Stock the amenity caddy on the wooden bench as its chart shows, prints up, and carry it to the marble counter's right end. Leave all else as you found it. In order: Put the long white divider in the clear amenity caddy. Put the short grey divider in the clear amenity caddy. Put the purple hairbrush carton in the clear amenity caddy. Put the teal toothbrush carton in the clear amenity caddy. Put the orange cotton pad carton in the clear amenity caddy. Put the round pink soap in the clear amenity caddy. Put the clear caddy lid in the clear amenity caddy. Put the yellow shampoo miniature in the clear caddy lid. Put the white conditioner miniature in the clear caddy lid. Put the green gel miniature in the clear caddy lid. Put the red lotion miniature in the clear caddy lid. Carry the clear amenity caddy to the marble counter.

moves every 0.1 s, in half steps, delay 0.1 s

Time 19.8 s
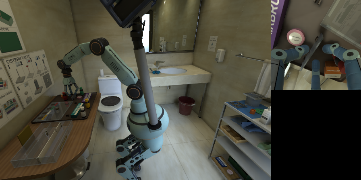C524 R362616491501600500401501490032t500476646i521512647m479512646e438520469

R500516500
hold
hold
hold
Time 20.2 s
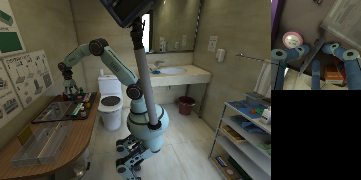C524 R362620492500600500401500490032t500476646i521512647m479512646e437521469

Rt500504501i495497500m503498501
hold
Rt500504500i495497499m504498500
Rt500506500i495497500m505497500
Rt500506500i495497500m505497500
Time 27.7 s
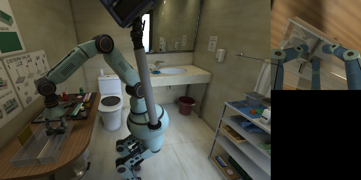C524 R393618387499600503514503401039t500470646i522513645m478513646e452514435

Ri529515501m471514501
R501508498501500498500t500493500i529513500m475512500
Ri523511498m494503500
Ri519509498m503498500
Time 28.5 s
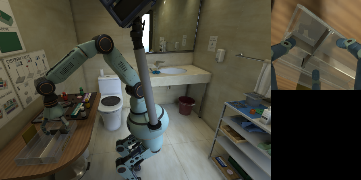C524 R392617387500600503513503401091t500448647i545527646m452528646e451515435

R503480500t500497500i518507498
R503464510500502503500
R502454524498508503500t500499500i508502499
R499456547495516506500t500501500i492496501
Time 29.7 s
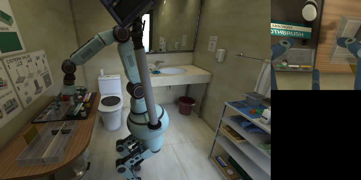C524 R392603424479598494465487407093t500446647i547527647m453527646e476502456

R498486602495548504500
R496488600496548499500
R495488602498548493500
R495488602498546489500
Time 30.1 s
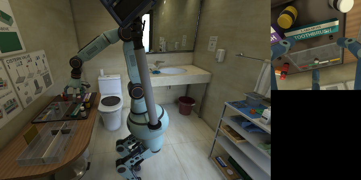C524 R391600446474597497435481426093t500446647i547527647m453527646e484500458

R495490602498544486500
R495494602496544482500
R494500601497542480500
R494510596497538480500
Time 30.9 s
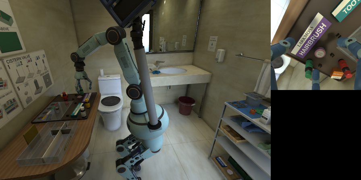C524 R390603487497600500403497477093t500446647i547527647m453527646e466504461

R498544509500510497500
R499530502500506500500
hold
R500502500
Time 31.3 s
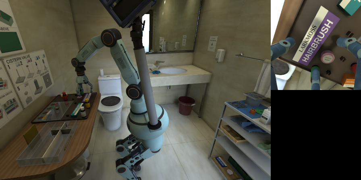C524 R389612490500600499401500486093t500446647i547527647m453527646e460507464

hold
hold
R500512500
R500526497
R500532497
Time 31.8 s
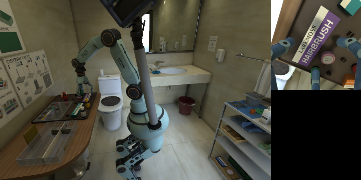C524 R389614490500600500401500486093t500446647i547527647m453527646e459507464

R500534497
R501532498
R500526500
R500514500
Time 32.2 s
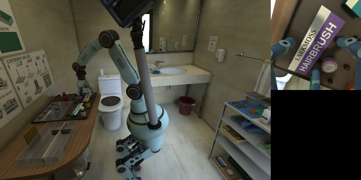C524 R390621489500600500401500486093t500446647i547527647m453527646e456509465

R500506500
hold
hold
Rt500502500i496498500m505497500
hold
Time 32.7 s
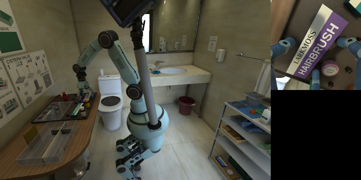C524 R389623490500600500401500486093t500446647i547527647m453527646e455509465

Ri496498500m505497500
Rt500503500i496497500m505497500
Rt500505500i496497500m505498500
Ri496497500m505498500
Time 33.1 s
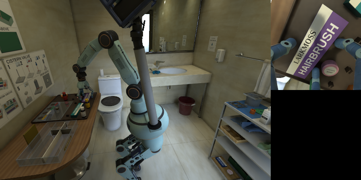C524 R389623490500600500401500486082t500449647i542524647m459524646e455509465

Rt500505500i496498500m504498500
Rt500505500i495498500m504497500
Rt500505500i495498500m504497500
Rt500505500i496498500m504498500
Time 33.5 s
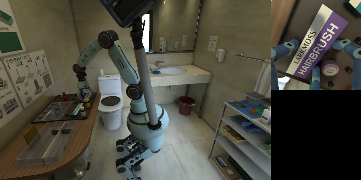C524 R389623490500600500401500486071t500455647i538522647m463521646e455509465

Rt500505500i496497500m504498500
Rt500499500i496497500m499500500
Rt500499500i496497500
Ri495497500
hold
Rt500503499i498498499m503499500
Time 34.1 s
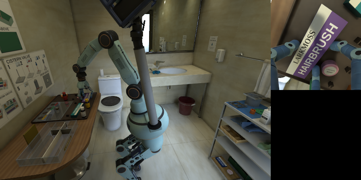C524 R389623490500600500401500486066t500455647i532519647m464521646e455509465

Rt500508499i493495498m508495499
Rt500512498i488492496m514492497
R500498500t500512498i487491496m513492497
R500486500t500514497i487489496m510493497
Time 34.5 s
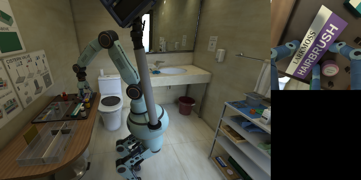C524 R389623490500600500401500486057t500457647i527518646m471519646e455509465

R500472500500498500500t500516497i493490497m505492498
R501458498500492500500t500514497i497490498m502492499
R502448494500482500500i499489498m501491499
R503438480500472500500
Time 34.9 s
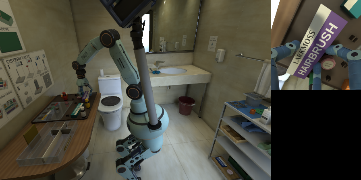C524 R390616489500600500402500482051t500457647i522517645m475518645e458508464

R504432462500462500500i500489498m501490498
R505438444500454500500
R509450426501448498500i500489498m500491498
R511466420501446498500i500489498m499491499
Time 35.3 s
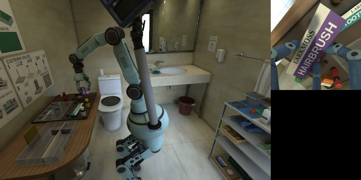C524 R391602480500600500412500453051t500457647i523516645m475517645e466504460

R510478417498446499500
R509488419498446499500i501489499m498491499
R509494419500444500500
R509500422497446500500
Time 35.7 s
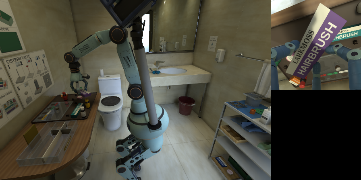C524 R393598462500600501439501421052t500456647i523516645m475516645e473502457

R510502424497446500500
R509502426498444499500
R509504426498444499500
R509504426498446499500
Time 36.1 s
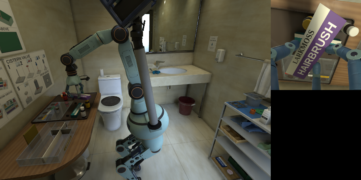C524 R395598445500600501477501403052t500456647i523516645m475516645e474502457

R510504427500446500500
R509504429499444502500
R509504429497444500500
R509504429498446499500
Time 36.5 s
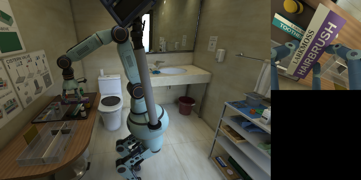C524 R397599429500600500519501402052t500456647i523516645m475516645e473502455

R507504428498446499500
R509504426498444499500
R511504426500446500500
R510502424499446502500
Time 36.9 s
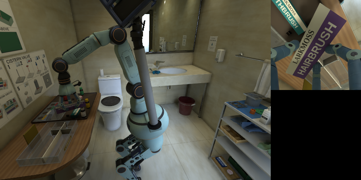C524 R399600413501600501557500418052t500456647i523516645m475516645e469504452

R508504423497444500500
R509504422498446499500
R509504419498446499500
R510504414498446499500
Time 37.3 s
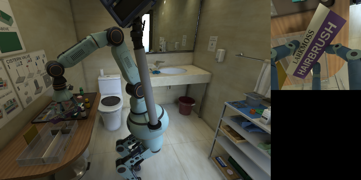C524 R401601396500600500586500449052t500456647i523516645m475516645e465506447

R511504413500446500500
R512506408499446502500
R512512408497450500500
R509522422498458499500
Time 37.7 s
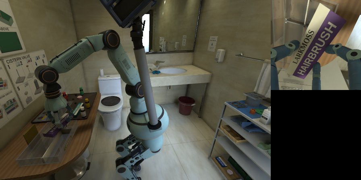C524 R404602377500600501599500487052t500456647i523516645m475516645e460510438

R506532442498468499500
R503536470497480500500
R501534488499490502500
R501520498
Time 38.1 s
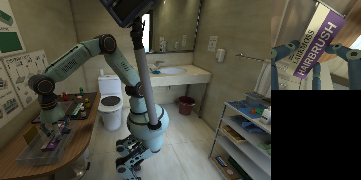C524 R405609366501600500600499509052t500456647i523516645m475516645e455514429

R500506500
R500500500498500499500
hold
hold
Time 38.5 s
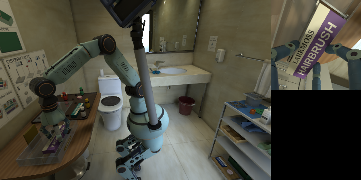C524 R405611366501600500600499509052t500456647i523516645m475516645e455515428

R503502500500502503500
R504506501501504506500
R504510501502502504500
R502514501
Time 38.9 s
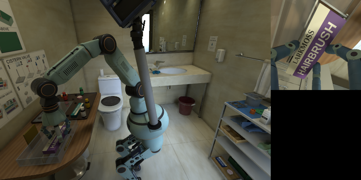C524 R406612366499600500600501508052t500456647i523516645m475516645e455515429

R500514500
R500512500
hold
hold
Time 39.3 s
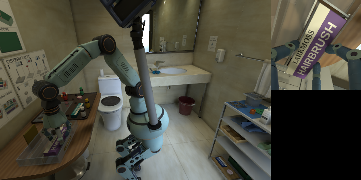C524 R406614366498600501600502508052t500456647i523516645m475516645e455515428

hold
Rt500508499i500496500m499497500
Rt500500501i499500500m501500500
Rt500498500i502501500m498501500
Rt500496500i504502500m496502500
Rt500491499i517508500m485507501
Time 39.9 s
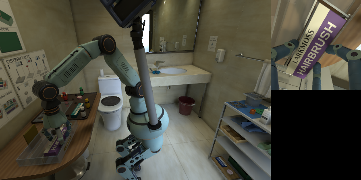C524 R406614366498600501600502508055t500453647i523517646m475518645e455515428

Rt500484499i525511500m478510501
Rt500490500i519509501m482508501
Rt500499500m490504500
Rt500506500i503501500
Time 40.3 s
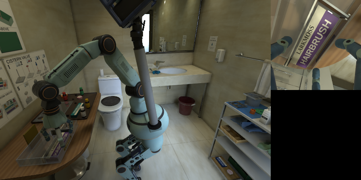C524 R406614366498600501600502508094t500440647i545527646m455526646e455515428

Rt500505500i501500500
hold
hold
R500490500
R499474502500502500500
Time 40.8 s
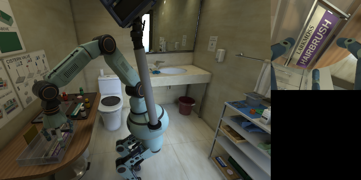C524 R406614366498600501600502508092t500446647i546527647m454527646e455515428

R497462510499512502500
R496458525495528504500
R493464542491542506500
R490476553488552509500
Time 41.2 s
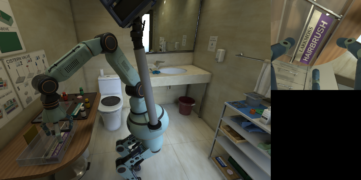C524 R405607368497600499600503497092t500446647i546527647m454527646e457512432

R489488557488554509500
R490496556487552507500
R490500553487552507500
R490500550488554506500
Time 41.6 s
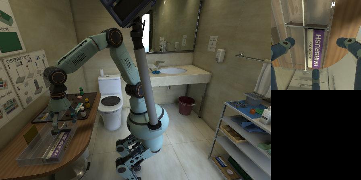C524 R403604380489599492591507459092t500446647i546527647m454527646e464507443

R491500548486554505500
R492502547485554503500
R492502547486554502500
R490500546487554500500
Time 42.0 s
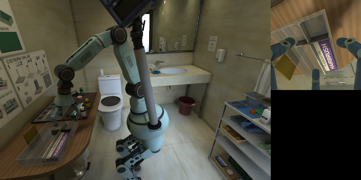C524 R400604391481597488566503425092t500446647i546527647m454527646e470504450

R492500544487554500500
R492500544488554499500
R490500546488554496500
R490502546488554496500
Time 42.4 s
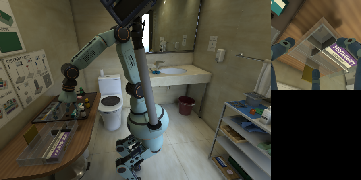C524 R398604400476596487530494405092t500446647i546527647m454527646e474502454

R492500544489554494500
R492500544490554493500
R490500543492554491500
R490500543492554491500
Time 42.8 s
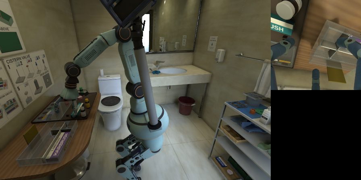C524 R396604410475596488489485402092t500446647i546527647m454527646e477501456

R489500544493556490500
R490500546494554488500
R489500547495554486500
R488500546495554486500
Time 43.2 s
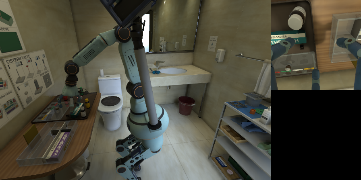C524 R394604420479598492449482416092t500446647i546527647m454527646e477501456

R488502546498554486500
R489502547498552486500
R488502552499552484500
R489504554501554486500
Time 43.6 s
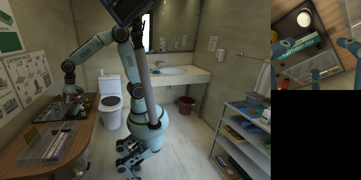C524 R392605430488599496418488444092t500446647i546527647m454527646e473502456

R487510553501552486500
R488520552503548487500
R490528540503540490500
R493534522502528494500
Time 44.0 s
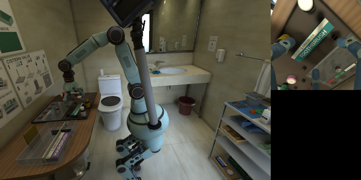C524 R390607442498600500402498480092t500446647i546527647m454527646e467504455

R498528509501516498500
hold
hold
hold
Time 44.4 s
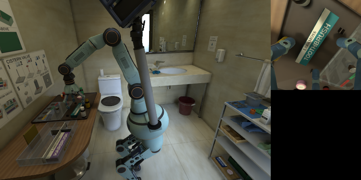C524 R389612445501600500400501494092t500446647i546527647m454527646e463506455

R500512497t500510500i496497500m505497500
R500526497
R500534497t500504500i496497500
R501534498t500503500i496498500m505498500
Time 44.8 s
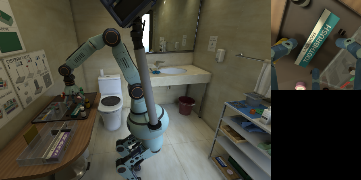C524 R389615445501600501400501494083t500453647i544525647m457525646e462506455

R500530500497500500500i496498500m504498500
R500526500t500504500i496498500m504498500
R500516500t500501500m501499500
hold
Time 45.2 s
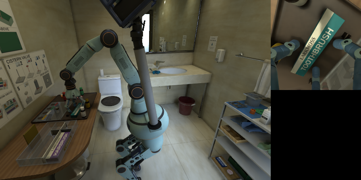C524 R389622445501600499400501494074t500456647i540523647m461523646e458508454

hold
Rt500505500i496498500m504498500
hold
Rt500505500i496498500m504498500
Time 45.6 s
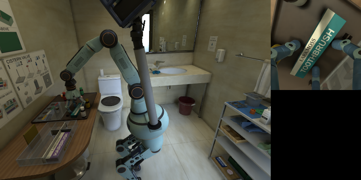C524 R389622445501600499400501494069t500458647i537522647m463522646e458508454

Rt500505500i496497500m504498500
Rt500505500i496497500m504498500
Rt500506500i495497500m504498500
Rt500506500i495498500m504497500
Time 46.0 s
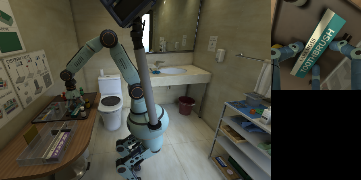C524 R389622445501600499400500494058t500464647i533519647m467519646e458508454

Rt500505500i495498500m504497500
Rt500506500i495497500m504497500
Rt500500499i500499500m504497500
Rt500500499m504497500
Rm505497500
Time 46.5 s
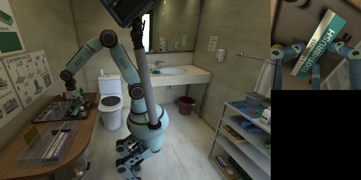C524 R389622445501600499400500494051t500468647i529517647m471517647e458508454

Rt500504499i496497499m503498499
Rt500509498i490494497m507495497
Rt500513497i485491495m512492495
Rt500513496m513491495
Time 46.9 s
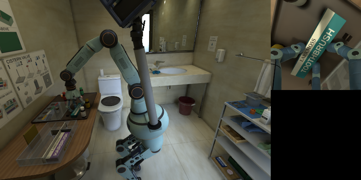C524 R389622445501600499400500494046t500468647i526516646m474516646e458508454

R500498500t500514495
R500486500i496492498m505492498
R500472497500498500500t500513496i499491498m501491498
R501462488500484500500i494492497m505493497
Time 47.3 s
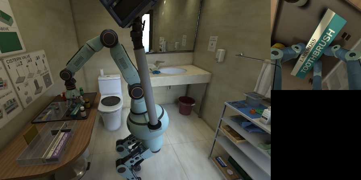C524 R389620445500600499400500494037t500469646i519515645m482515644e459507454

R501456476500470500500
R500462460500456500500
R500474447500448500500
R498484443500444500500
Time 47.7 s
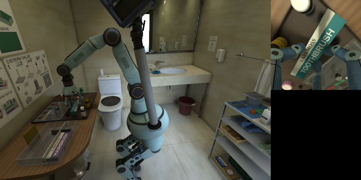C524 R389612438500600500405500468036t500469647i519515645m482515644e463506454

R500490444501444498500
R501492446500444500500
R502494448500444500500
R499494452500444500500
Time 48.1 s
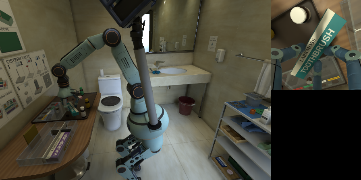C524 R389609426500600500427500432036t500469647i519515645m482515644e462506452

R499494452500444500500
R501494453500444500500
R501494456498444499500
R500496454497444500500
